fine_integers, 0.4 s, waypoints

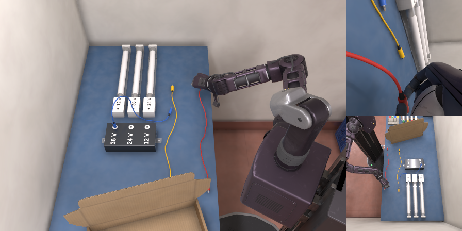R 487 -423 52, 15 -61 -78, 97 24 0, 2, tips 15 29 90, 15 49 92, 5 38 53, -8 35 48, -18 35 43. Base. Camera 74 487 1211, 31 -50 -81, -86 -51 -1
48726,-42283,5220,15724,20065,-5534,207,1482,2863,8978,1514,4903,9203,530,3757,5301,-811,3474,4775,-1806,3464,4293,0,0,0

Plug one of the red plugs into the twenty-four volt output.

52856,-34169,10859,18904,22564,-2145,0,1482,3463,8678,1714,4103,8703,530,3758,5315,-889,3546,4706,-1798,3534,4222,-3,1,0
